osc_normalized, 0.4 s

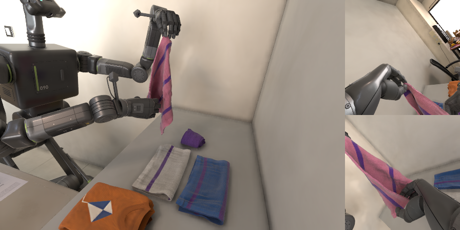R 558 95 1044, -36 91 -21, 93 37 0, 28, tips 15 26 124, 21 68 125, 4 69 125, -13 69 122, -27 71 109. L 586 155 1293, 45 -45 -77, -55 54 -64, 0, tips 17 -46 122, 22 -61 126, 4 -51 123, -13 -51 122, -28 -53 109. Base. Camera 954 -517 1304, -38 83 -40, 89 45 9

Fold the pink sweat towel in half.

[0.000, 0.000, 0.000, 0.000, 0.000, 0.000, 0.66, -0.002, 0.019, 0.007, 0.000, -0.016, 0.003, 0.001, -0.030, 0.003, 0.000, -0.011, 0.000, -0.001, -0.011, 0.000, 0.000, 0.000, 0.000, 0.000, 0.000, 0.000, 1.00, 0.000, 0.000, 0.000, 0.000, 0.000, 0.000, 0.000, 0.000, 0.000, 0.000, 0.000, 0.000, 0.000, 0.000, 0.000, 0.000, 0.000, 0.000]
